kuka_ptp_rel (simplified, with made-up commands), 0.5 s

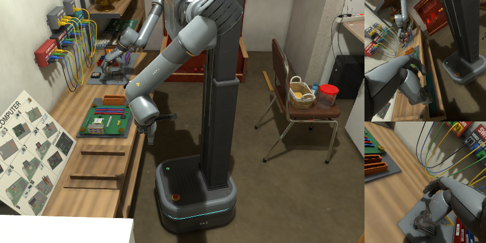R joints -18 79 -39 124 -7 -37 82, 390 -321 81, 2 -3 -100, 100 2 2, 71, tips 17 3 123, 28 90 125, 6 90 124, -13 40 66. L joints 9 114 -49 122 148 -45 -110, 287 381 157, 0 0 -100, 1 100 0, 16, tips 17 -24 108, 26 -69 109, 6 -44 75, -13 -40 66. Torso joints 762. Base. Camera 365 1248 872, -18 -78 -60, -97 23 0

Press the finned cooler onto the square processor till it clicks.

R: PTP_REL {A1 -11.22, A2 6.80, A3 9.91, A4 -5.75, A5 -5.26, A6 15.90, A7 6.67}
R: GRIP(70.4)
L: PTP_REL {A1 -0.02, A2 -0.07, A3 -0.01, A4 -0.06, A5 -0.04, A6 0.00, A7 -0.01}
L: GRIP(16.3)
